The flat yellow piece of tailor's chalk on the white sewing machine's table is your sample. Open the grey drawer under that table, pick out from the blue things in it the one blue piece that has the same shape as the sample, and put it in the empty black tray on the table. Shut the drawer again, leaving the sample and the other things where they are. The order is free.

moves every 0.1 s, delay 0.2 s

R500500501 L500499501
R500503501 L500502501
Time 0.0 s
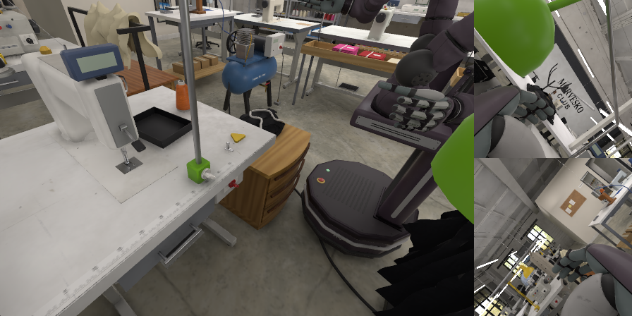C541 R572512518405495469470489595114t515476637i521609641m504609641r487610636l472611618e702467523 L586548362405487527526509596114t515524637i521391641m504391641r487390636l472389618e680481388

R500509501e499509500 L500509501e500510499
R500519501e500518500 L500518500e501519498
R501526500e499525500 L500526500e501526498
R501528501e499526500 L500527501e501528497
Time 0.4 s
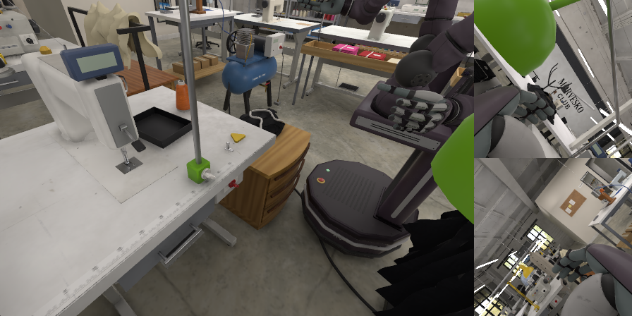C541 R572514518405495469470489595114t515476637i521609641m504609641r487610636l472611618e702468523 L586550362405487527526509596114t515524637i521391641m504391641r487390636l472389618e680482388

R500525501e500526500 L501525501e500525500
R500517501e503522500 L501517501e498518506
hold
hold
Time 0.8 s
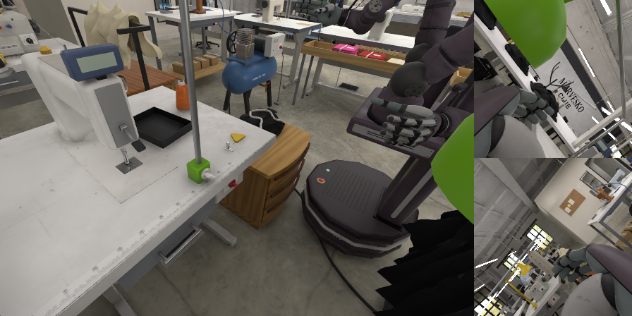C541 R572524518405495469470489595114t515476637i521609641m504609641r487610636l472611618e701476523 L586559362405487527526509596114t515524637i521391641m504391641r487390636l472389618e680491387

hold
hold
hold
Li499500500m500506500r500501500
Li497500500m500528495r500518500l499507503
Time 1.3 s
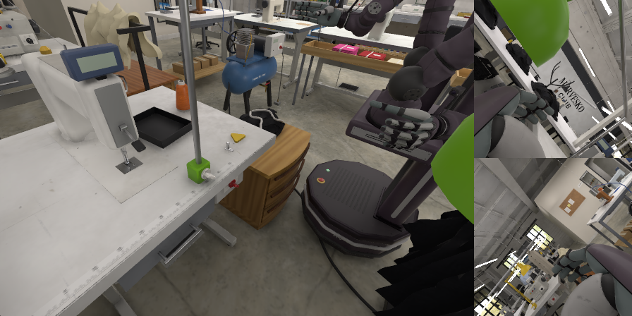C541 R572525518405495469470489595114t515476637i521609641m504609641r487610636l472611618e702480523 L586560362405487527526509596114t515524637i521391641m504391641r487390636l472389618e680493389

Li495500500m501563471r501555486l499539507
Li495500500m502562451r503574451l502574485
Lm502542452r503554441l507571449
Lr503523455l509537440
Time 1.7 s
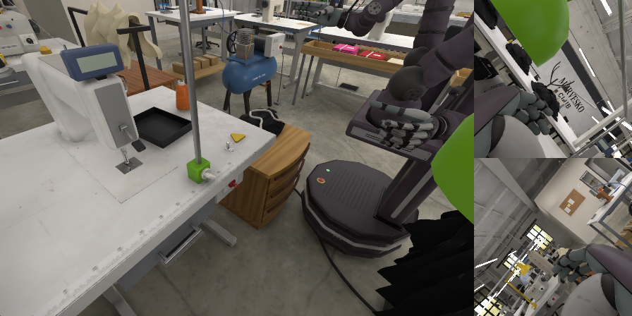C541 R572525518405495469470489595114t515476637i521609641m504609641r487610636l472611618e702480523 L586560362405487527526509596095t515524637i517391641m505439625r488429630l470414625e680493389

Lm501503490l504506464
Lm500501492r501501492l500499489
L499500500t500496501i500505500r500500494l500499495
L495503499501501497500t500489502i500512500
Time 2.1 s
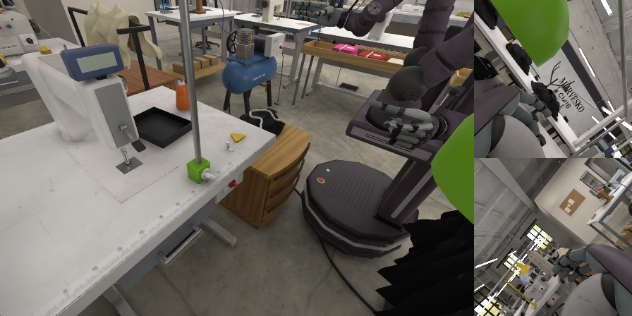C541 R572525518405495469470489595114t515476637i521609641m504609641r487610636l472611618e702480523 L586560362405487527526509596082t515525637i515391641m506464585r491468576l478469567e680493389

L488507497501502493500t500487502i500512500l500499497
L479512495502504487500t500486502i500512500
L472516494503505483500t500491501i500512500
L467520493505505480500i500512500
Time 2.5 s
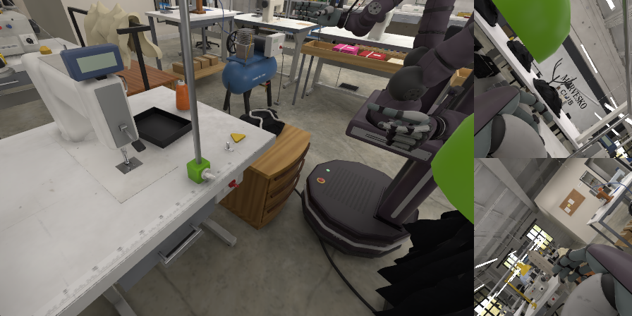C541 R572525518405495469470489595114t515476637i521609641m504609641r487610636l472611618e702480523 L584562361404491528527507596065t515514639i515402641m506465580r491468570l478468562e678492389

L465522492505505479500i500505500
L464522491504506478500t500497497i500505500
L464522490503506478500t500495499i500501500
L464522489502506478500t500494501i500511499m500500499r500499499l500500499
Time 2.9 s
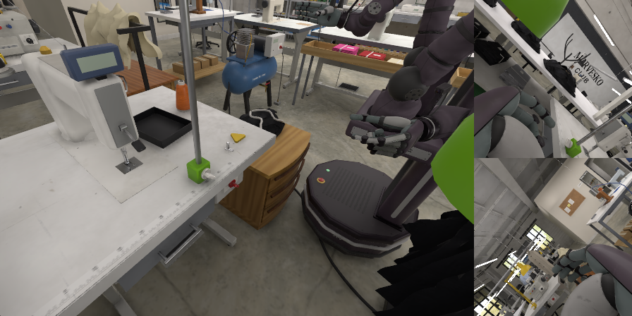C541 R572525518405495469470489595114t515476637i521609641m504609641r487610636l472611618e702480523 L572570359407512535534495594052t515507640i515414641m506465580r491468570l478468563e664486392

L465522489501506477500t500497500i500502500m501500500r500499500l500500501
L467522489499506477500t500490500i500510499m500500499r500500499l500500499
L469521488497506478500t500477498i501519496m500500496r500500497l500499497
L471520488496506478500t500501500i500499500m500500501r500501500l500499500
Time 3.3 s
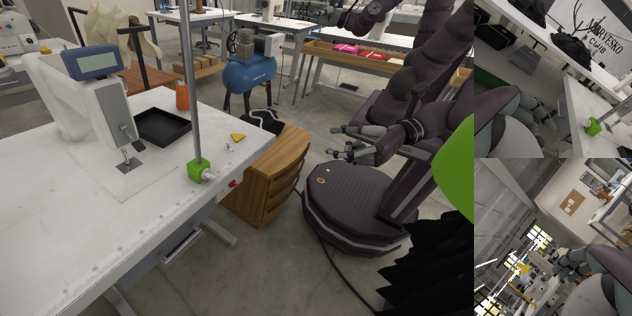C541 R572525518405495469470489595114t515476637i521609641m504609641r487610636l472611618e702480523 L560579356417535543539484590043t515500640i515421640m507465579r491467570l478469563e651484393

L473520488494507479500t500507500i500490501l500500501
L476519487492507479500m500500503
L478519487491508480500
L480518487489508481500
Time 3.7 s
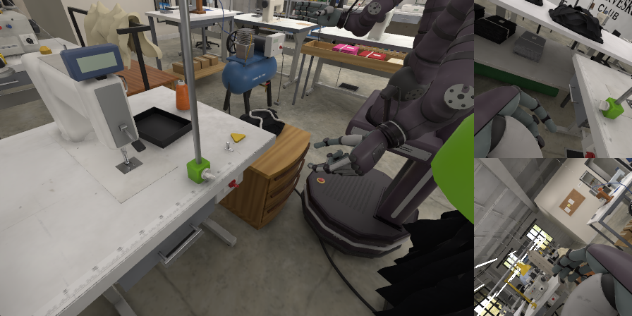C541 R572525518405495469470489595114t515476637i521609641m504609641r487610636l472611618e702480523 L551588353432557546542478588039t515497640i515421640m507465580r491468569l478468562e638484395

L483518487488508482500
L486517488487509483500
L488516488486509484500
L490515488485509485500
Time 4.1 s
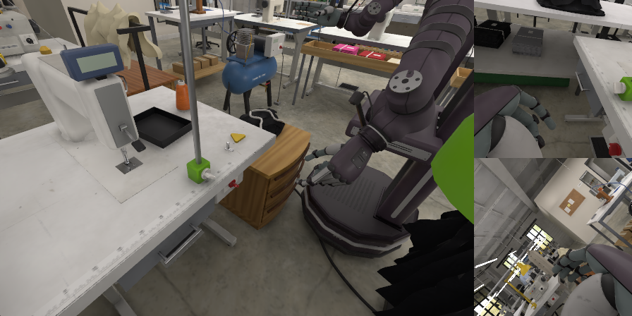C541 R572525518405495469470489595114t515476637i521609641m504609641r487610636l472611618e702480523 L545596348452576543546480586042t515499640i515418640m506465580r491468570l478468562e624486397

L490514488484509486500
L491514488484510486500
L492514488484511486500
L493514489484511486500
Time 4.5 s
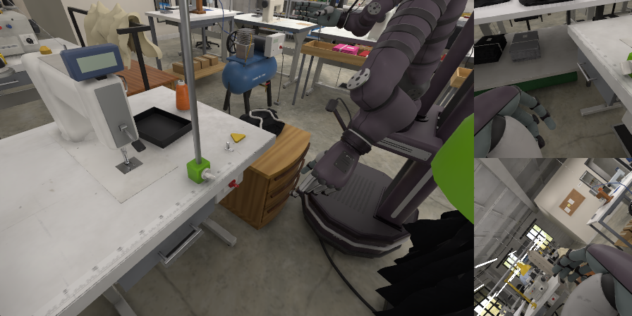C541 R572525518405495469470489595114t515476637i521609641m504609641r487610636l472611618e702480523 L542603343471590533553487584042t515499640i515418640m506465580r491468570l478468562e614488399

L493512490484511487500
L494511491484512488500
L495510491485513489500
L495509491485513489500
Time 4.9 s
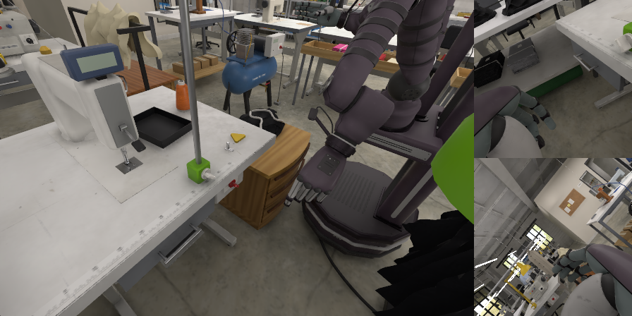C541 R572525518405495469470489595114t515476637i521609641m504609641r487610636l472611618e702480523 L540608339489598517562493578042t515499640i515418640m506465580r491468570l478468562e603492404

L495509492485513489500
L496508492484514490500
L497506493485515490500
L498505493485515491500
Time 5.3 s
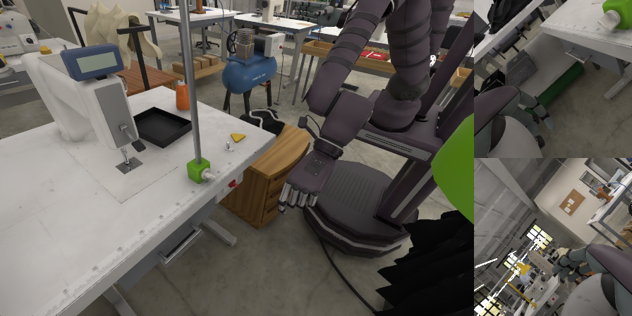C541 R572525518405495469470489595114t515476637i521609641m504609641r487610636l472611618e702480523 L539612335503600499573498568042t515499640i515418640m506465580r491468570l478468562e595496409

L498504494485515491500
L497503495484515493500
L496502496484516495500
L494502497483516498500
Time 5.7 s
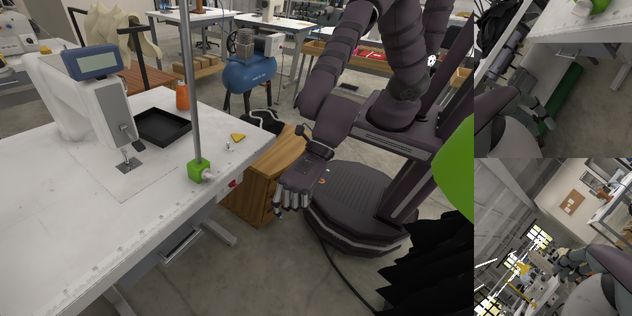C541 R572525518405495469470489595114t515476637i521609641m504609641r487610636l472611618e702480523 L538614331512597480584501554042t515499640i515418640m506465580r491468570l478468562e590499412

L492501498482515501500
L489501500482514505500
L488500501483513508500
L487499502484511511500
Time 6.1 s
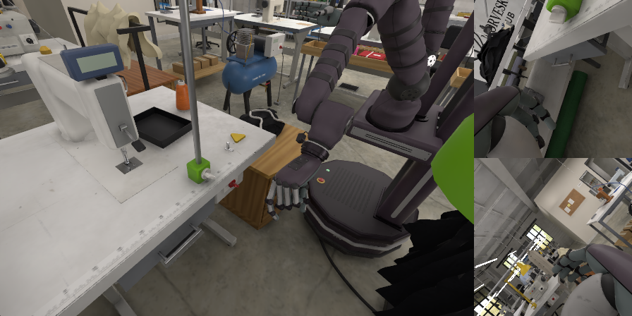C541 R572525518405495469470489595114t515476637i521609641m504609641r487610636l472611618e702480523 L535614329508591458593509536042t515499640i515418640m506465580r491468570l478468562e590500412

L485498504485511514500
L483498505486510516500
L482499505488511517500
L480500504489512517500
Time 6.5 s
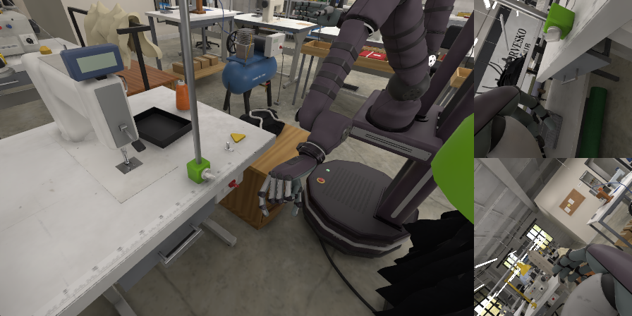C541 R572525519405495469470489595114t515476637i521609641m504609641r487610636l472611618e702480523 L529614329489581442594527520042t515499640i515418640m506465580r491468570l478468562e590500409

L479501502491513516500
L477502499493515515500
L476504496495517514500
L475505493496519513500
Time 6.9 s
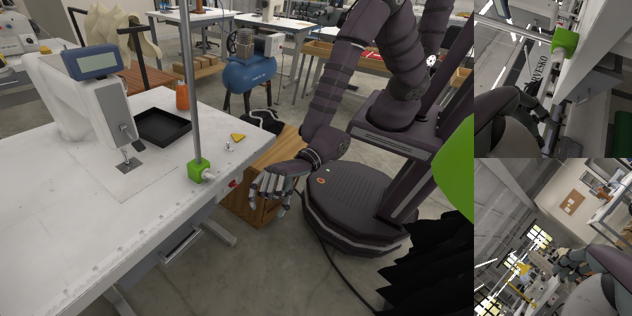C541 R572525519405495469470489595114t515476637i521609641m504609641r487610636l472611618e702480523 L521613330466569436589546502042t515499640i515418640m506465580r491468570l478468562e585506406

L474506491498520511500
L474507489500521509500
L474508487502522506500
L475508485503523505500
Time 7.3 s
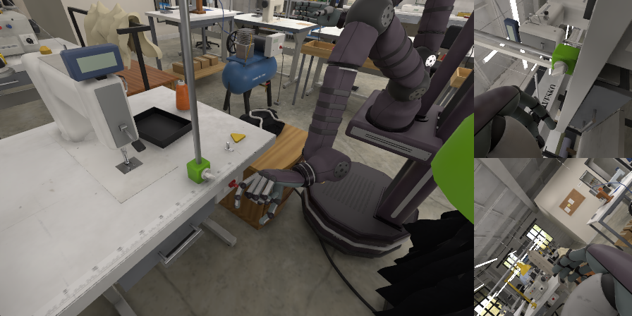C541 R572525518405495469470489595114t515476637i521609641m504609641r487610636l472611618e702480523 L510615328443560444579558482042t515499640i515418640m506465580r491468570l478468562e578517400

L475508483503523503500
L476508484503522503500
L477507485503520502500
L482506488503516502500
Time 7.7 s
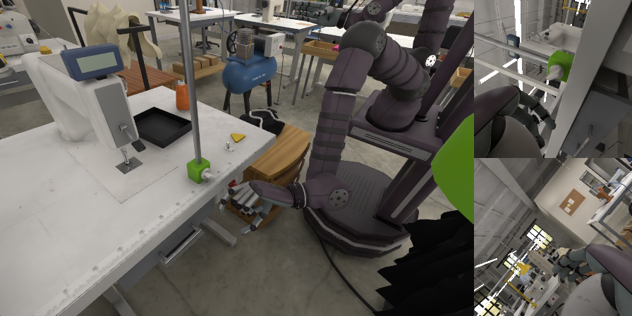C541 R572525518405495469470489595114t515476637i521609641m504609641r487610636l472611618e702480523 L500618324428559464569563464042t515499640i515418640m506465580r491468570l478468562e575530391

L487504491502512501500
L493502495501507501500
hold
L499498499
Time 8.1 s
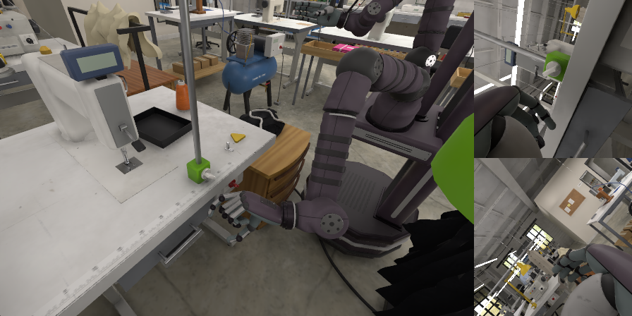C541 R572525518405495469470489595114t515476637i521609641m504609641r487610636l472611618e703480523 L493620322421558480560565454042t515499640i515418640m506465580r491468570l478468562e574542383

hold
hold
L501499500
hold
hold
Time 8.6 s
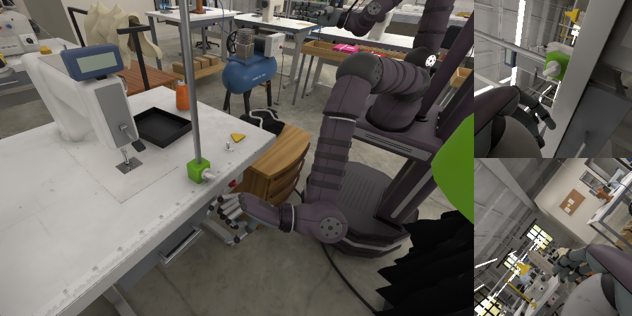C541 R572525518405495469470489595114t515476637i521609641m504609641r487610636l472611618e702480523 L492620321421558481559566453042t515499640i515418640m506465580r491468570l478468562e574544381

L502498500
hold
hold
L501498501
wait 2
L496502498502500503500t500489500i500510500
L490506496504500506500t500488500i500512500
L483512494507500510500i500512500
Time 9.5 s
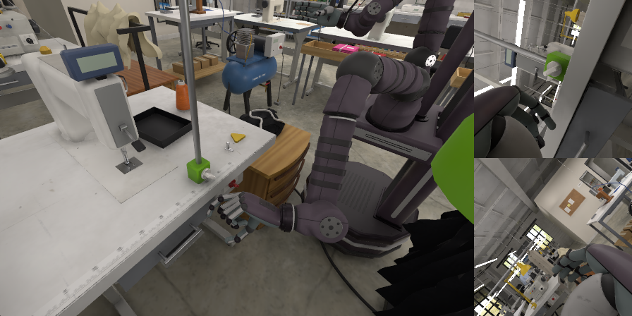C541 R572525518405495469470489595114t515476637i521609641m504609641r487610636l472611618e702480523 L492620321421558481559566453042t515499640i515418640m506465580r491468570l478468562e574543381

L479514493509500513500t500495500i500511500
L476516493509500513500i500504500
L475515493508500512500t500497500i500504500
L476513494506500509500t500494500i500502500
